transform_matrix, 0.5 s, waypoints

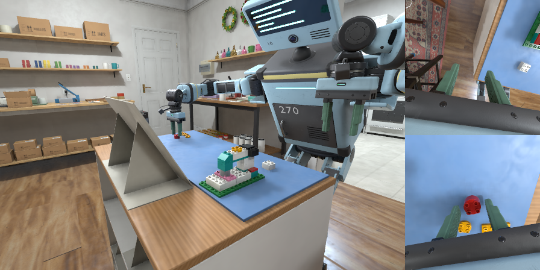R 449 -521 38, -1 -1 -100, 11 -99 1, 46. L 452 270 189, 0 0 -100, -3 -100 0, 49. Base. Camera 1020 448 304, -60 -76 -24, -78 62 -2
right matrix: 0.994 0.109 -0.007 0.449 0.109 -0.994 -0.010 -0.521 -0.008 0.010 -1.000 0.038; gripper: 0.046
left matrix: 1.000 -0.030 -0.002 0.452 -0.030 -1.000 0.001 0.270 -0.002 0.000 -1.000 0.189; gripper: 0.049
base: 0.000 0.000 0.000

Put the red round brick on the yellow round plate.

right matrix: 0.994 0.109 -0.005 0.449 0.109 -0.994 -0.010 -0.520 -0.006 0.009 -1.000 0.030; gripper: 0.006
left matrix: 1.000 -0.030 -0.004 0.452 -0.030 -1.000 0.000 0.270 -0.004 0.000 -1.000 0.189
